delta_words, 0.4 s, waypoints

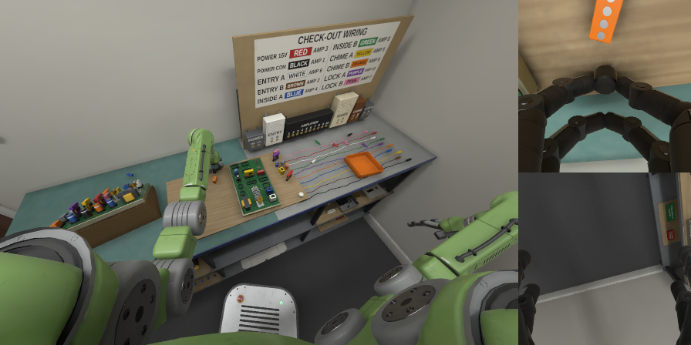R 565 593 162, 0 100 0, -12 0 99, 126, tips 18 -74 147, 18 74 147, -18 74 147, -18 -74 147. L -234 681 572, -5 96 27, -98 0 -18, 15, tips 18 16 145, 18 -15 145, -18 -4 141, -18 6 142. Base. Camera 719, 0 79 62, 100 0 0

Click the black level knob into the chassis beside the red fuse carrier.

R right 1 tipaway 0m500500500 L right 154 up 39 away 9 ccw 6 close 15t500474486i500535480m500523486r500477486 B500500500
